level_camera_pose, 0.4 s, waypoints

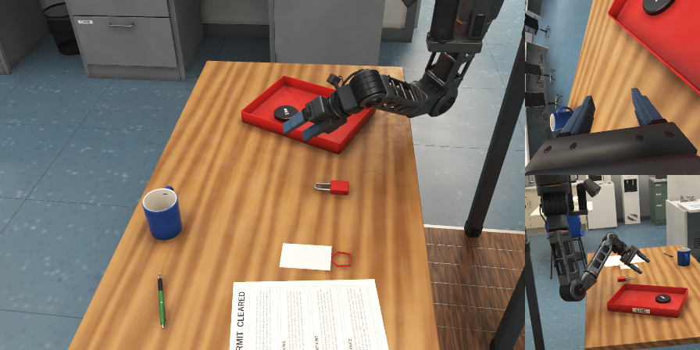R 59 763 1090, -71 66 23, 69 60 40, 66. Camera 872, -3 64 77, 100 4 0
R515691523429566523569560540066

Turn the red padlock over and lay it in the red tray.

R532695503421559516536524590066
